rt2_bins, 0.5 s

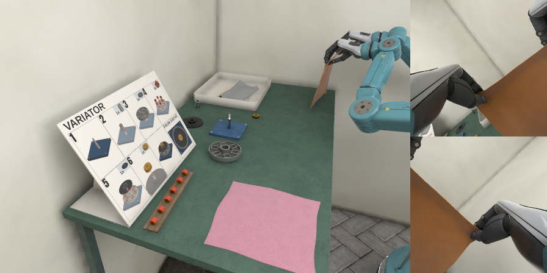R 740 -158 233, 65 11 -75, 73 21 66, 0, tips 14 38 125, 22 50 125, 3 47 126. L 680 32 234, 66 4 -75, -73 -20 -65, 0, tips 14 -37 125, 18 -51 125, 4 -47 125. Base. Camera 79 1176 565, 67 -54 -50, -63 -78 0

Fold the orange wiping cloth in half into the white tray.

0 139 138 171 117 159 117 255 128 128 128 128 128 128 128 128 128 145 139 170 118 159 119 255 128 128 128 128 128 128 128 128 128 128 128 128
